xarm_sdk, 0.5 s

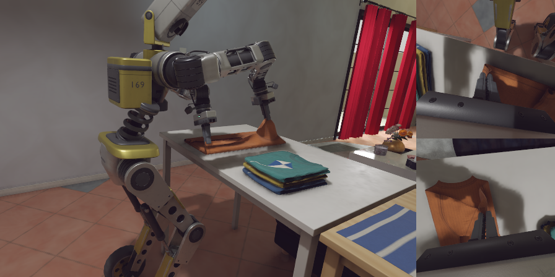R 585 -77 892, 26 -23 -94, -1 -97 23, 4. L 233 -82 814, -1 -34 -94, 4 94 -34, 4. Base. Camera -388 -944 1130, 56 78 -28, 82 -57 6
right.set_servo_cartesian([585.5, -77.4, 892.0, 166.1, -15.0, 2.9])
right.set_gripper_position(32)
left.set_servo_cartesian([233.3, -82.4, 814.4, -159.9, 0.3, 177.9])
left.set_gripper_position(27)
base.move(0.0, 0.0, 0.0)

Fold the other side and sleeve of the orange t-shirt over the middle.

right.set_servo_cartesian([586.4, -14.0, 870.8, 159.5, -17.0, 14.1])
right.set_gripper_position(43)
left.set_servo_cartesian([234.0, -59.5, 808.6, -154.0, 0.1, 177.9])
left.set_gripper_position(0)
base.move(0.1, 0.0, 0.0)
